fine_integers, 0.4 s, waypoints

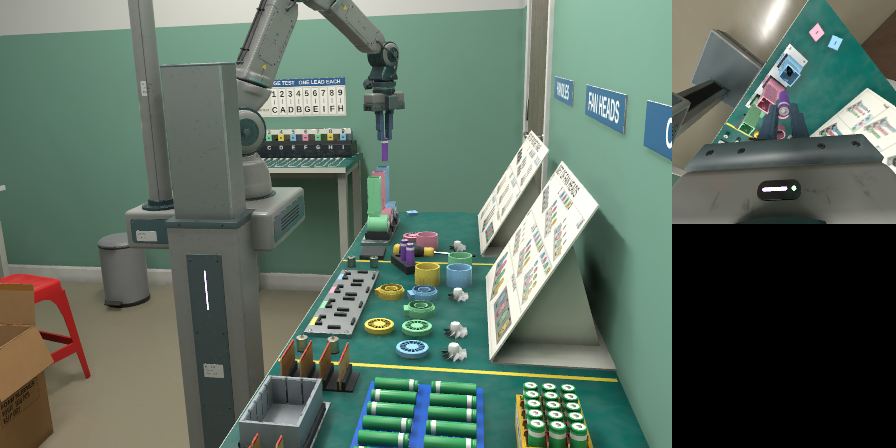R 402 -313 1073, 0 0 -100, 69 -72 0, 17. Base. Camera -1434 -548 1285, 95 20 -24, 20 -98 -4
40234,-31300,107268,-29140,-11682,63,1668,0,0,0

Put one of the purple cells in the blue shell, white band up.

43412,-30594,106180,-29067,-11858,44,0,1,-2,0
